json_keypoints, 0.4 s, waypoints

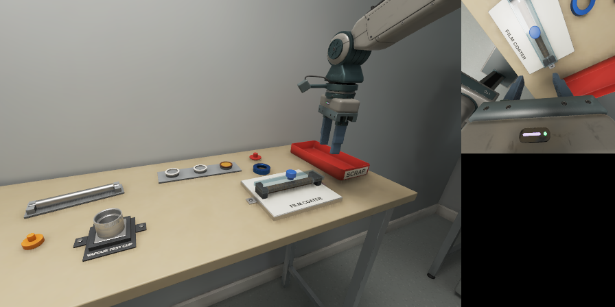R 513 -148 149, -1 0 -100, 73 -68 -1, 60. Base. Camera 295 404 339, 68 -63 -38, -67 -74 2
{"arm": {"points": [513.4, -147.9, 269.5, 483.6, -120.5, 149.7, 541.8, -174.9, 149.2]}, "base": [0.0, 0.0, 0.000]}

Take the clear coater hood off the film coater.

{"arm": {"points": [566.6, -100.7, 238.4, 533.9, -89.2, 118.5, 598.6, -112.2, 118.3]}}
